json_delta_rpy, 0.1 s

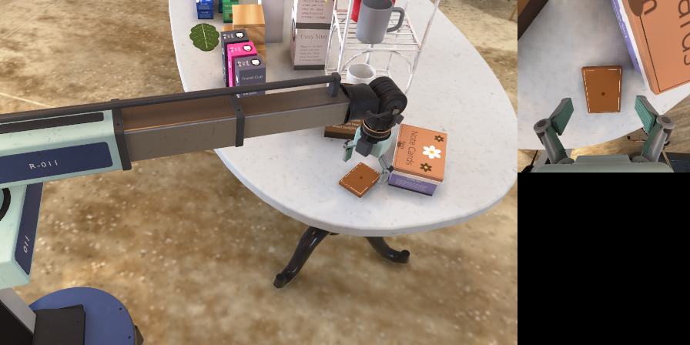R 900 62 42, 0 0 -100, 55 -84 0, 96. Base. Camera 474 -583 834, 15 65 -74, 98 -22 1

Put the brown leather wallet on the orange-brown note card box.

{"arm": {"position": {"x": 0.0, "y": 0.0, "z": -7.0}}}
